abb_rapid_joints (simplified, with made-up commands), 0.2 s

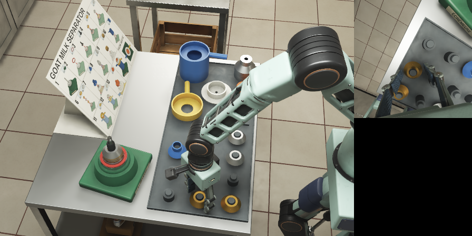R joints -26 35 -17 118 20 30 -50, 443 82 894, -1 0 -100, 70 -72 0, 69. Torso joints 411. Base. Camera 391 713 2028, 11 -62 -78, -99 -16 -2
MoveAbsJ [-25.5,34.8,-16.9,118.3,19.6,29.8,-50.0], v10, fine, tool0;
g_MoveTo 69.0;
Set_torso [411.1];
Set_base [0.0,0.0,0.0];

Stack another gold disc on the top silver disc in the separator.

g_MoveTo 52.7;
Set_base [-0.2,-0.1,0.0];
